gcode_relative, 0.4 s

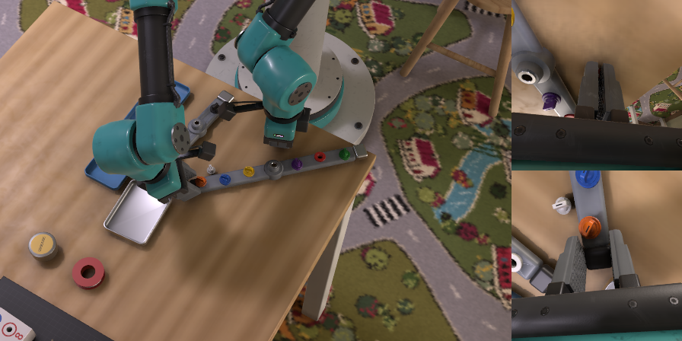R 787 -142 22, -18 46 -87, 93 37 0, 27. L 667 15 23, 0 0 -100, -100 3 0, 3. Camera 1473 47 1301, -50 -5 -87, -13 99 2

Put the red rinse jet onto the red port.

T1 G91 G1 X0.0 Y0.0 Z0.0 A0.0 B0.0 C0.0 S0.0
T2 G91 G1 X0.0 Y0.0 Z17.0 A0.0 B0.0 C0.5 S0.2
